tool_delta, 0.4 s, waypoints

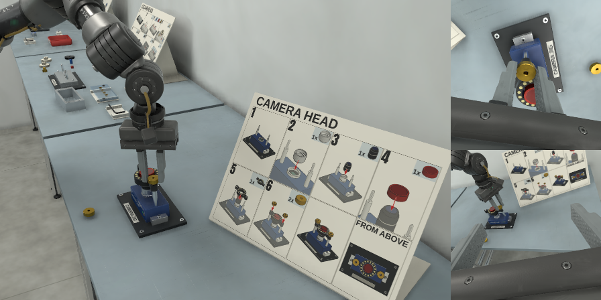R -317 241 428, 70 30 65, 67 6 -74, 110. L -154 477 816, 0 100 0, -100 0 5, 24. Camera 1414, 0 45 89, 100 0 0

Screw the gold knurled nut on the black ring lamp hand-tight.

R500500500500500500500 L500500499500500503515
